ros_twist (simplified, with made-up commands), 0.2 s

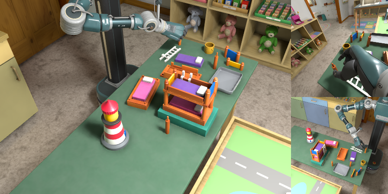R 415 -53 90, -19 71 -68, 97 26 0, 23, tips 15 21 125, 15 73 126, 7 44 74, -10 40 66, -22 39 60. Base. Camera 999 -1113 832, -43 56 -70, 81 58 -3

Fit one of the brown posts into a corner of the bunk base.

twist: {linear: {x: 0.002, y: -0.001, z: -0.001}, angular: {x: 0.01, y: 0.01, z: 0.00}}
gripper: {position: 0.022}
thumb: {thumb_x: 0.000, thumb_y: 0.000, thumb_z: 0.000}
index: {index_x: 0.000, index_y: 0.000, index_z: 0.000}
middle: {middle_x: 0.000, middle_y: 0.000, middle_z: 0.000}
ring: {ring_x: 0.000, ring_y: 0.000, ring_z: 0.000}
little: {little_x: 0.000, little_y: 0.000, little_z: 0.000}
cmd_vel: {linear: {x: 0.000, y: 0.000}, angular: {z: 0.00}}
